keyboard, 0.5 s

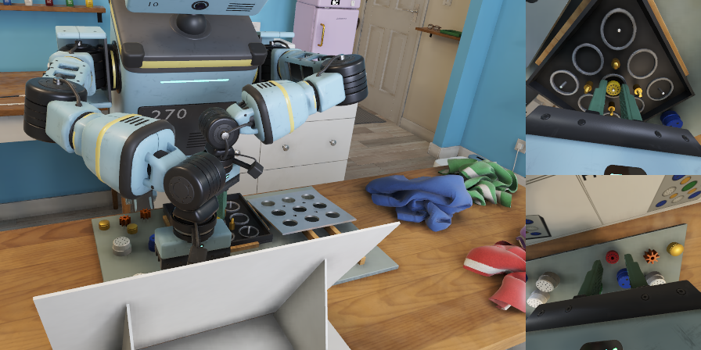R -79 513 580, -2 100 0, -91 -2 -41, 38. L -62 525 834, 1 100 -1, -49 -1 -87, 23. Base. Camera 557, 4 44 90, 100 -8 0

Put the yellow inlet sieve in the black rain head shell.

R> f18 L> x11
